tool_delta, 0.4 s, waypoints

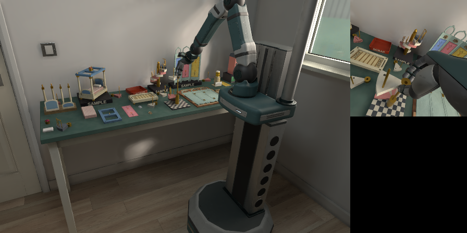R 32 463 1541, -29 95 -7, -25 -1 97, 18, tips 16 28 124, 22 60 125, 4 61 125. Base. Camera 1479, 1 45 89, 100 -3 0

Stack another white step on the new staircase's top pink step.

R485500549500500500485t500516496i499492497m501493497 B500500500
